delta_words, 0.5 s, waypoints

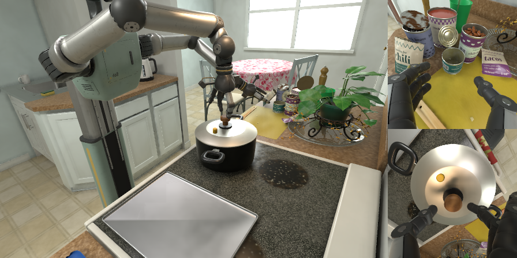R 98 335 796, 1 100 0, -27 1 96, 56, tips 0 -38 144, 23 101 131, 0 36 146, -23 101 130. L 393 465 1261, 83 55 2, 3 0 -100, 81, tips 0 51 145, 23 -48 147, 0 -48 147, -23 -49 147. Base. Camera 550, -3 45 89, 100 6 0

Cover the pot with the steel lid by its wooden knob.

R left 46 up 64 near 26 tipaway 0 open 1t500500500i500502498m500500500r500500500 L left 1 up 1 open 1t500500500i500500500m500500500r500500500 B500500500
